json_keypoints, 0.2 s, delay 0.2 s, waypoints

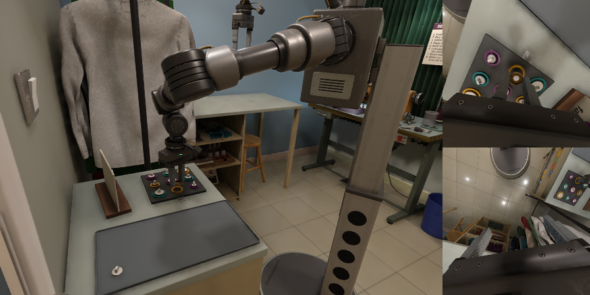R 456 -25 488, 0 0 -100, 0 100 0, 110. L 450 425 53, 0 0 -100, 19 98 0, 27. Base. Camera -74 1021 504, 47 -80 -38, -85 -52 3
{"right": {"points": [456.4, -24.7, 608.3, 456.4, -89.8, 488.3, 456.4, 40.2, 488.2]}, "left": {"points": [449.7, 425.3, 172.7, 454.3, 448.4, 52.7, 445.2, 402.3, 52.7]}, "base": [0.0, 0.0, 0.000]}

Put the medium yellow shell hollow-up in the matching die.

{"right": {"points": [456.2, -24.8, 608.3, 456.2, -89.8, 488.4, 456.2, 40.2, 488.3]}, "left": {"points": [450.2, 426.2, 148.7, 455.7, 454.2, 28.7, 444.7, 398.3, 28.7]}, "base": [0.0, 0.0, -0.001]}
